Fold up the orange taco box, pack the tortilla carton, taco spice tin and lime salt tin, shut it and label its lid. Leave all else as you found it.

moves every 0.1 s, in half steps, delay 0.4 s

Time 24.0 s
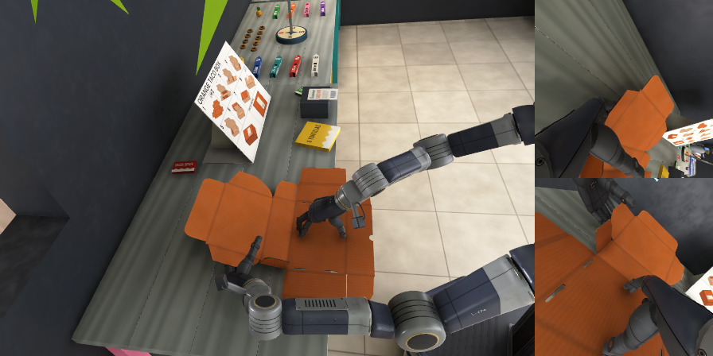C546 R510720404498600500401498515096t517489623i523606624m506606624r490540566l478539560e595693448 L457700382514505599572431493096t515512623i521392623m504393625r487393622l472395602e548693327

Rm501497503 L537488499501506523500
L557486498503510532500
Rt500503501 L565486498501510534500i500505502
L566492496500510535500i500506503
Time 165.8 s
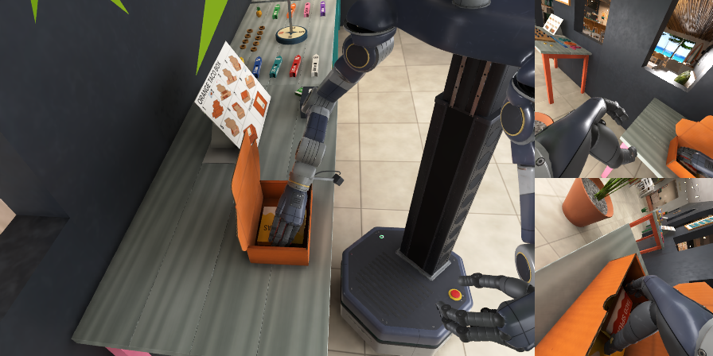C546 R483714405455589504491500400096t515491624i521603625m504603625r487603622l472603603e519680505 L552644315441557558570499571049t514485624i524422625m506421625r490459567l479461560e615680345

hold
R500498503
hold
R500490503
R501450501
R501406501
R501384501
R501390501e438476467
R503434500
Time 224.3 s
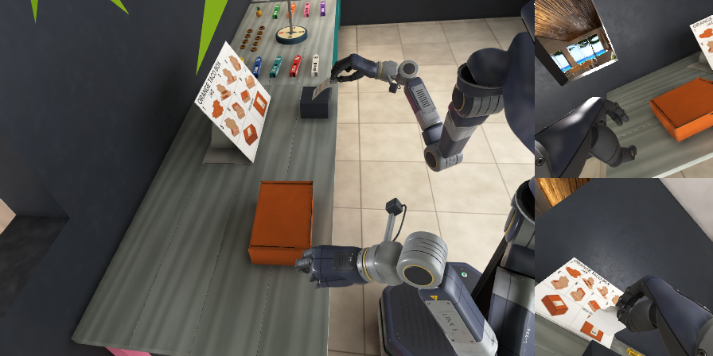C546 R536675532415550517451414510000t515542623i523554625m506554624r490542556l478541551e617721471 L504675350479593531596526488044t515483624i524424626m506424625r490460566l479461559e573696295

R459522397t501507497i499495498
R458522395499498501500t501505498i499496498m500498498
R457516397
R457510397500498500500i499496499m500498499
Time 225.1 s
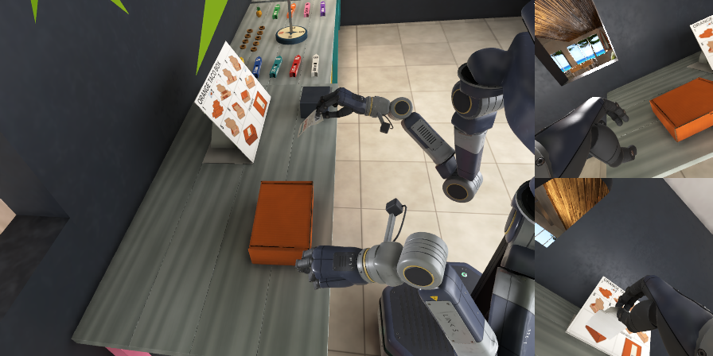C546 R518678485415550515451413509000t514543623i523554625m506554624r489543556l478542551e622723441 L504675349479593531596526488044t515483624i524424626m506424625r490460566l479461559e573696295

R470498426500496500500t501505498i499496498m500497498
R472502430t501506498
R474502434e453498606
R472498436t501508497i499495498m499496498e434492597
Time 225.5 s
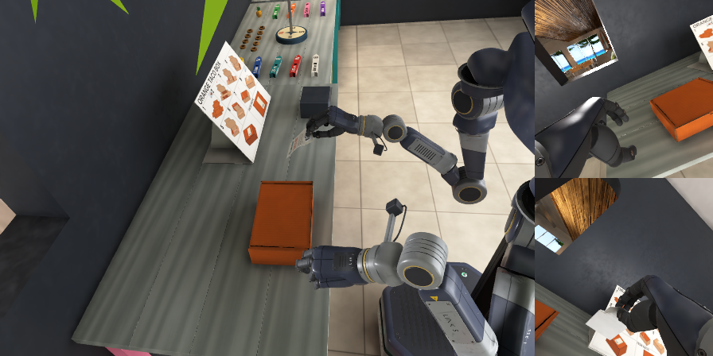C546 R508678463415550514451413508000t514543623i523553625m506554624r489543556l478542551e624723440 L504675349479593531596526488044t515483624i524424626m506424625r490460566l479461559e573697295

R468494426500498500500t501509497i499494498e409482577
R463496411500498500500e390474554
R463496405e388470527
R466496411t502509497m500495498e400468502
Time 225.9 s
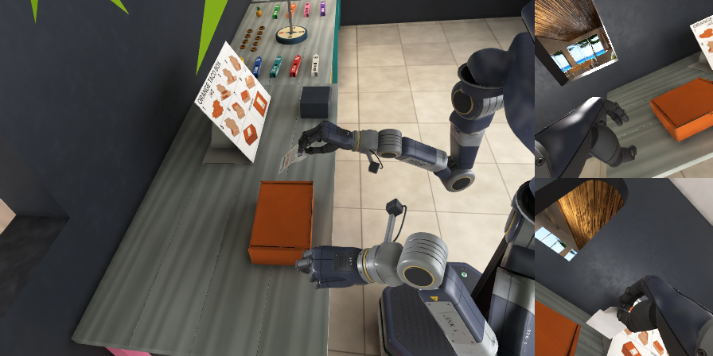C546 R501679447415551513450414507000t514543623i523554625m506554624r489543556l478542551e618724457 L504675349479593531596526488044t515483624i524424626m506424625r490460566l479461559e573697295

R475496433499498501500e426474491
R484498458
R494500480t502507497m500496498
R500498494t501505498i499496498m500497498
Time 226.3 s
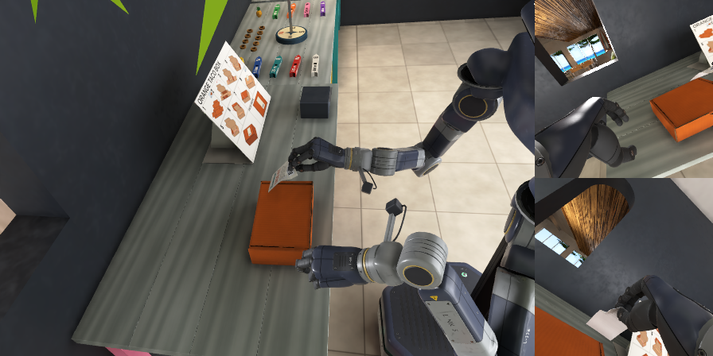C546 R493678428414550512450414507000t514543623i524553625m506554624r489543556l478542551e595718469 L504675349479593531596526488044t515483624i524424626m506424625r490460566l479461559e573697295

Rm500497499
hold
hold
hold
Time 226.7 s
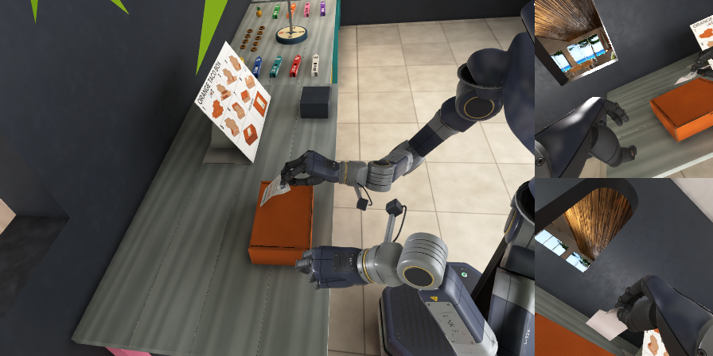C546 R488678417414550512451413507000t514543623i524553625m506554624r489543556l478542551e584714467 L504675349479593531596526488044t515483624i524424626m506424625r490460566l479461559e573697295

hold
R504500504
hold
hold
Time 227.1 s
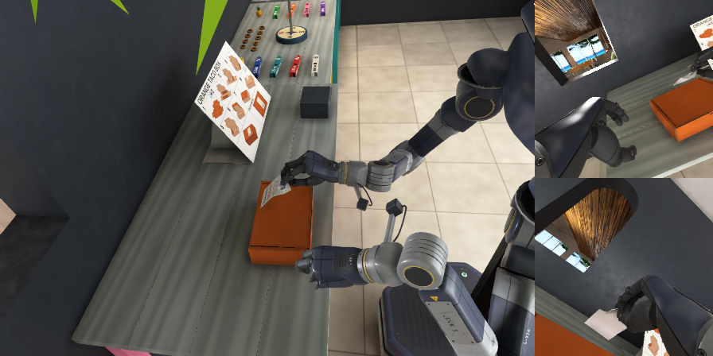C546 R488678417414550511450413507000t514542623i524553625m506554625r489543556l478542551e584714467 L504675349479593531596526488044t515483624i524424626m506424625r490460566l479461559e573697295

R501502501503500500500
R503518500508496500500
R504536501513492498500
R504534501510494498500
R504526501
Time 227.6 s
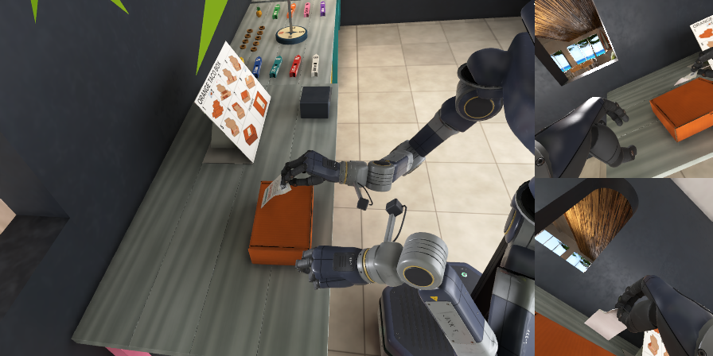C546 R489678417414550511450413507000t514542623i524553625m506554625r489543556l478542551e584715467 L504675349479593531596526488044t515483624i524424626m506424625r490460566l479461559e573697295

R507524501501498501500
R510526501
R517528499500500506500
R521530498
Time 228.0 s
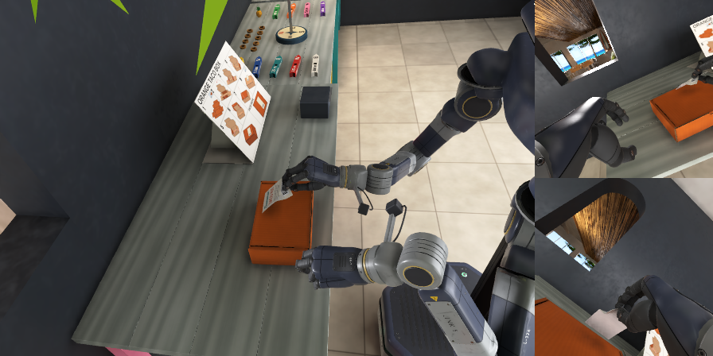C546 R489684417414550512449414499000t514542623i524553625m506554625r489543556l478542551e590717468 L504675349479593531596526488044t515483624i524424626m506424625r490460566l479461559e573697295

R521534498500500506500
R520536499502500507500e550512484
R517538499502500507500
R514534499500500506500t502506498m500497498
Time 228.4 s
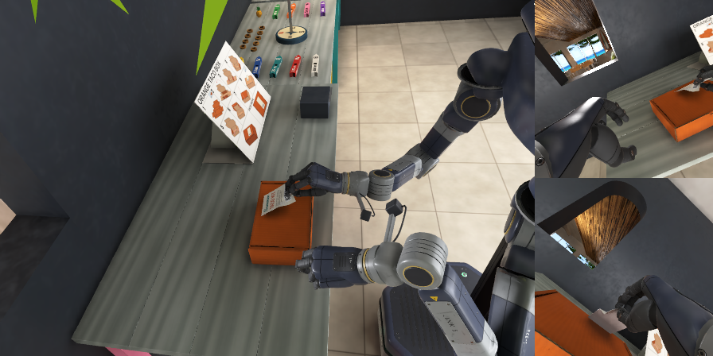C546 R491690417413548511451413498000t514542623i524553625m506554625r489543556l478542551e597720466 L504675349479593531596526488044t515483624i524424626m506424625r490460566l479461559e573697295

R508520500499500504500
R503506500
hold
hold
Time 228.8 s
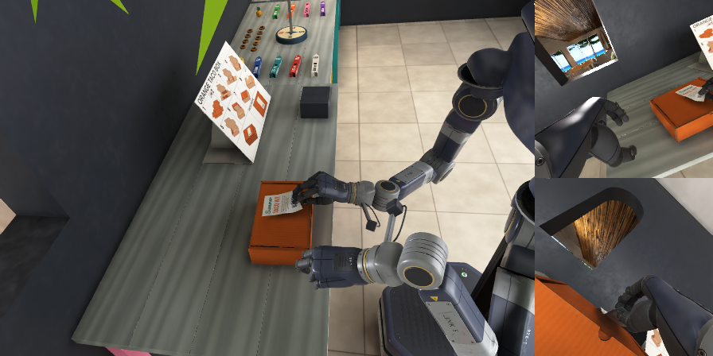C546 R495698417411544512456410497000t514542623i524553625m506554625r489543556l478542551e609722462 L504675349479593531596526488044t515483624i524424626m506424625r490460566l479461559e573697295

R503494503495500485500t502504499i499497499
R503490503489502468500t501501500i500499500m500499500
R503490503489502462500t500499500i500501500m500501500
R503492503489502462500
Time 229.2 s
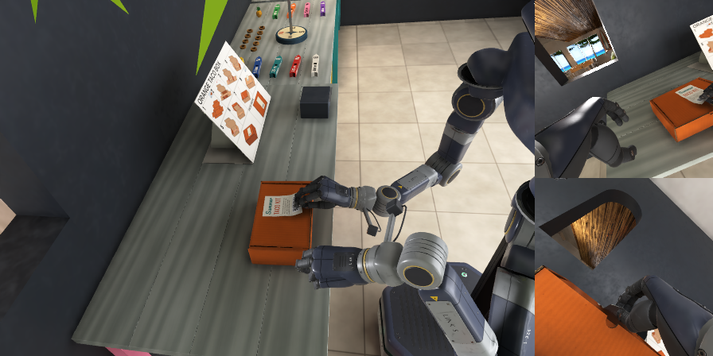C546 R496700416410542512457410497000t514542623i524553625m506554624r489543556l478542551e612723460 L504675349479593531596526488044t515483624i524424626m506424625r490460566l479461559e573697295

R504494501489502459500t499499500i500502500m500502500
R504496501491500456500t499501500i500500499m500500499e413468520
R501496501494500456500t499495500i500505500m500505500
R499498501495500455500t500494500i500504500r500499502l500499501
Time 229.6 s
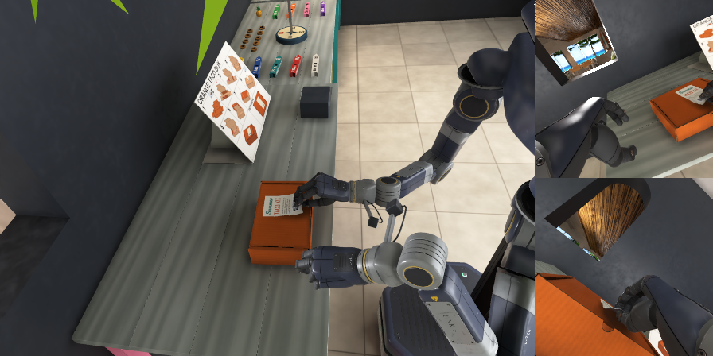C546 R496700417420559510441420503000t515541624i524554625m507554624r489543556l478542551e604722463 L504675349479593531596526488044t515483624i524424626m506424625r490460566l479461559e573697295

R499500501495500455500t500488500i500508501m500510501r500500504l500500503
R499500501495500455500t500488500m500506501r500499504l500499503
R497502500495500455500t500489500r500498506l501498506
R496504502494500456500t500492500r500498505
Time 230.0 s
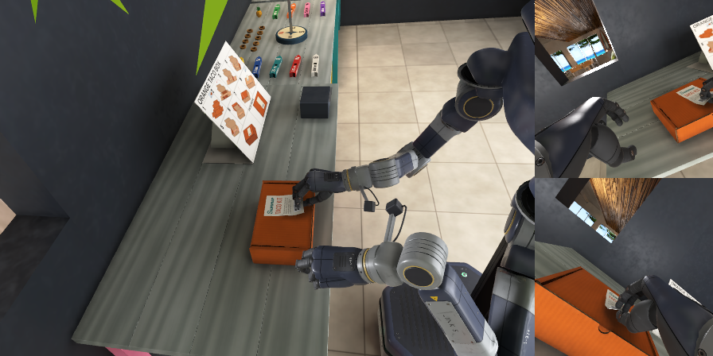C546 R497700416443582506418443508002t515540624i524556624m507557624r489543556l478542551e586715466 L504675349479593531596526488044t515483624i524424626m506424625r490460566l479461559e573696295

R494506503494500456500i499501500r500500503l500500503
R494506503496500458500t501495500i499503500m500502500r500500502l501500502
R499504501496500472500t500496501r500500502
R504504501498500487500t500499501i500506500m500505500
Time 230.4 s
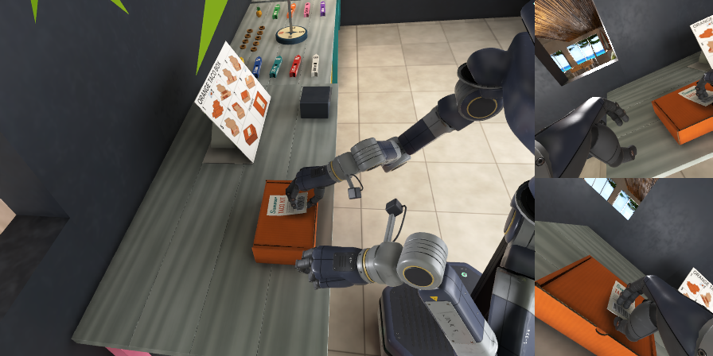C546 R497701416475597503404474509022t514527624i524564625m507565625r490542561l478540555e570706464 L504675349479593531596526488044t515483624i524424626m506424625r490460566l479461559e573697295

R507504501t500502500i500506500r500499501
R507506501t500499500i500508500m500506500
R507506501t500499500i501508500m500506500
R510504501t500496501i501510501m500508501e500500506
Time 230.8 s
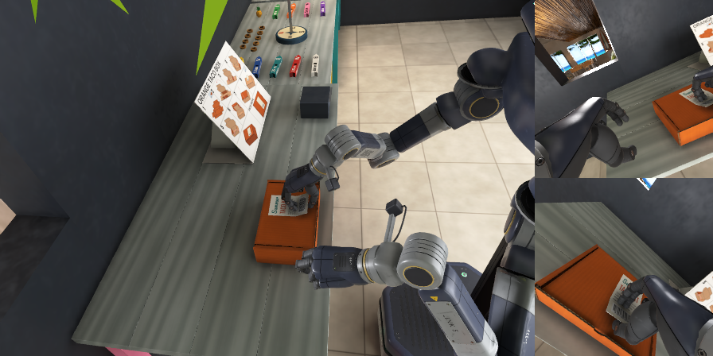C546 R497702416503600499400503509029t515522624i523565625m507566625r490541565l479539559e561698461 L504675349479593531596526488044t515483624i524424626m506424625r490460566l479461559e573696295

R510504501t500497500i501509501m500507501
R509506503t500496500i501510501m500508501
R518506501t500497500i500509501m499507501
R521506501
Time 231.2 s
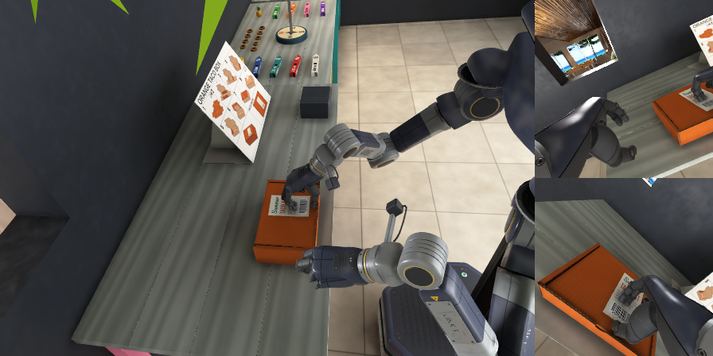C546 R498702416505600499401505509035t515521624i523571624m506572624r490540566l479539559e561699461 L504675349479593531596526488044t515483624i524424626m506424625r490460566l479461559e573697295

R497508503i500504500
R471508508i501500500m500499500
R454506512i501501500m500500501
R447506510m501500501
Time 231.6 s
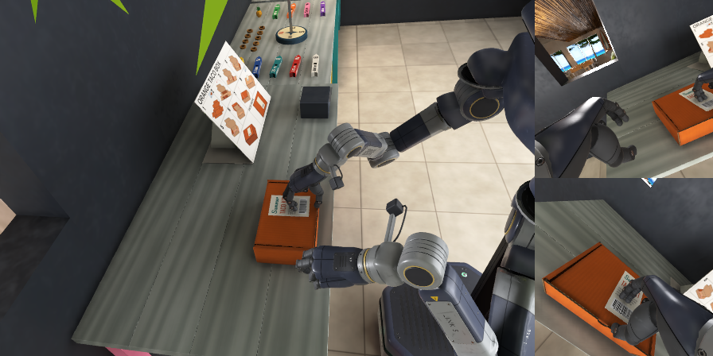C546 R501702416504600499401504509048t515517624i524581625m506581625r490540566l479539559e561699462 L504675349479593531596526488044t515483624i524424626m506424625r490460566l479461559e573697295

R448508509i500502500
R449508510i500502500m501501501
R451506512
R454500512
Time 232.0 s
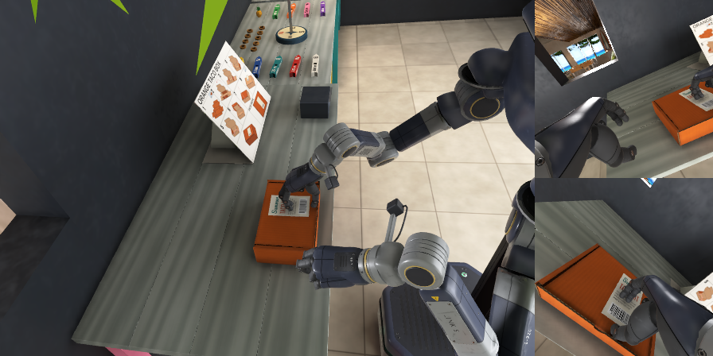C546 R496702417505600499400505509049t515516625i524580625m506580625r490540566l479539559e560697462 L504675349479593531596526488044t515483624i524424626m506424625r490460566l479461559e573697295

R471476508m500504501
R489452503
R499460501i500498500m500500499
Ri500497500m500498499
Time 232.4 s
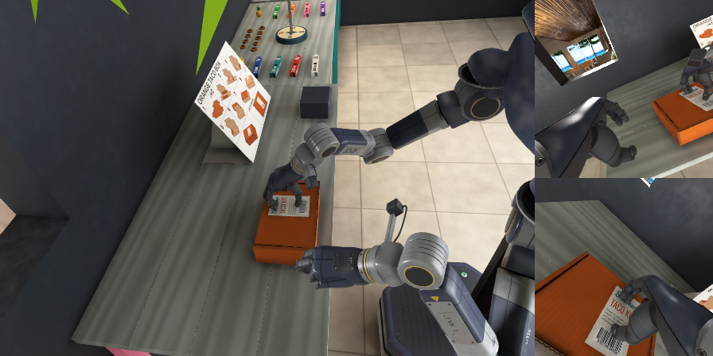C546 R485701418505600499401505509046t515516625i524578625m506576625r490540566l479539559e556693460 L504675349479593531596526488044t515483624i524424626m506424625r490460566l479461559e573697295

R503498503
hold
R507500501
R544502497500504500500e510514510
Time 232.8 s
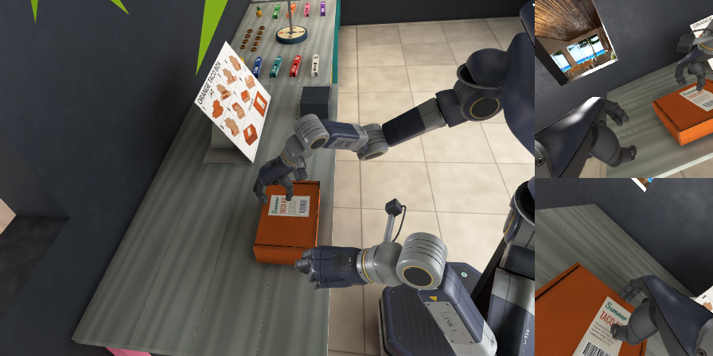C546 R480695419505600499401505509049t515516625i524581625m507580626r490540566l479539559e552687459 L504675349479593531596526488044t515483624i524424626m506424625r490460566l479461559e573697295

R583504493500508500500
R599504491500508500500
R597508489501508499500
R576520492
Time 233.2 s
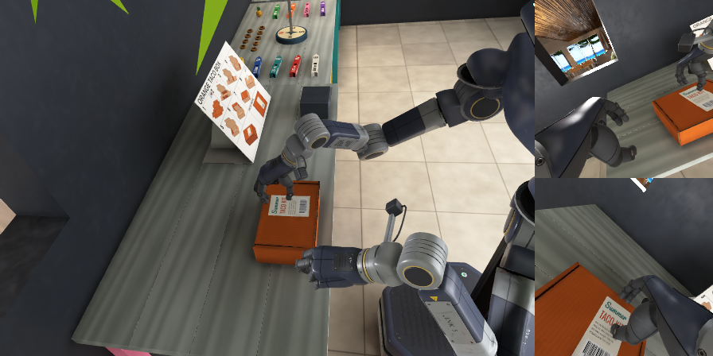C546 R481695419505600499401505509047t515516625i524578625m507578625r490540566l479539559e552687459 L504675349479593531596526488044t515483624i524424626m506424625r490460566l479461559e573697295

R552532494499502499500
R528530499499502499500
R510522501
hold
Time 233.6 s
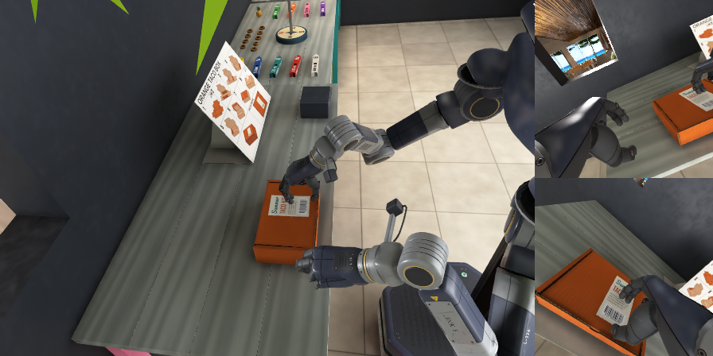C546 R500696417504600499401505515047t515516625i524578625m507578625r490540566l479539559e558695461 L504675349479593531596526488044t515483624i524424626m506424625r490460566l479461559e573697295

R501504501
Ri499500500
hold
R503498503t500499500i499501501m500501501
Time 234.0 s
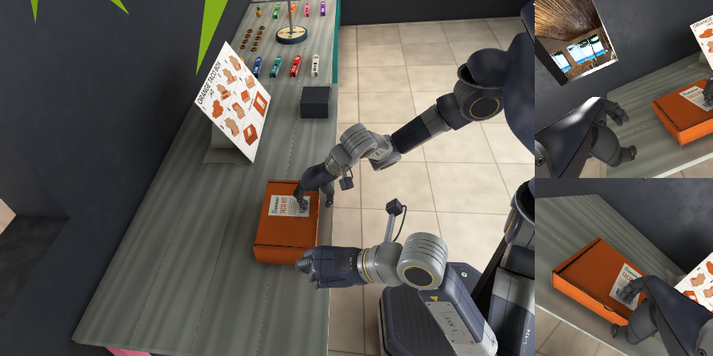C546 R507702416505600499401505516047t515516625i524578625m507578625r490540566l479539559e563701461 L504675349479593531596526488044t515483624i524424626m506424625r490460566l479461559e573697295

R510478507500500500500
R520456511500500503500t500496500i500504500m500503500e482478511
R533452517502500507500i500503500e476458549
R543462527502500510500m500503500e479438590
R551470533502500510500t500496500i500503500m500504500e487428602
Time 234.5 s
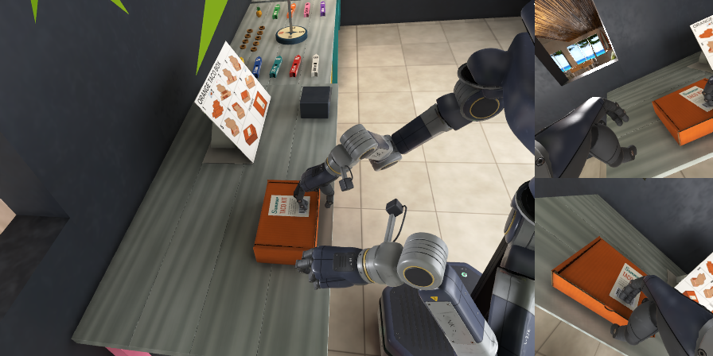C546 R507702416505600499401505516047t515516625i523578625m507578625r490540566l479539559e563701461 L504675349479593531596526488044t515483624i524424626m506424625r490460566l479461559e573697295

R555472538502500510500t500496500i500503500m500504500e496428595
R561468543502500513500t500495500i500504500m500504500e507428586
R564464549502500515500t500496500i500504500m500504500e519432583
R562462560502500515500t500496500i500504500m500504500e534440581
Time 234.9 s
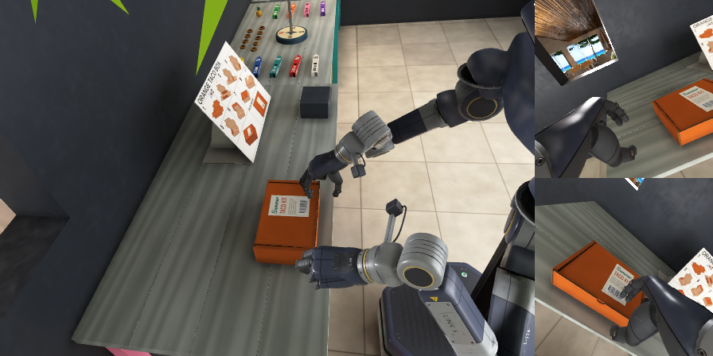C546 R513693419499600500401499516054t515513625i523582626m507581625r490540566l479539559e559692471 L504675349479593532596526488044t515483624i524424626m506424625r490460566l479461559e573697295

R556460571502500515500t500496500i500504500m500504500e554442589
R547462585503500517500t500496500i500503500m500503500e587440606
R537466589503500517500e618448602
R522478556e586472563
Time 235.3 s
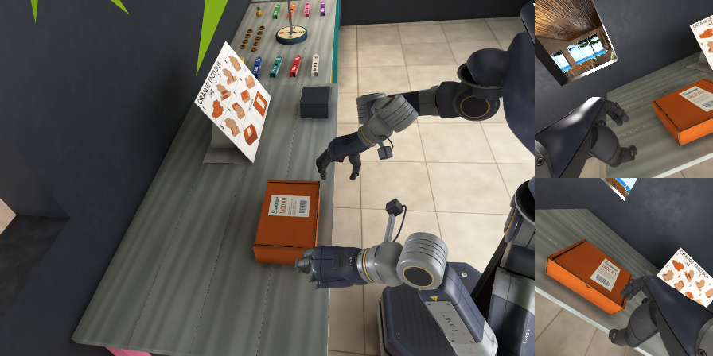C546 R526686429488599502402488517063t515508625i523586626m507586625r490540566l479539559e560677491 L504675349479593531596526488044t515483624i524424626m506424625r490460566l479461559e573697295

R508492518e532490519
hold
R500500497501500501500
hold
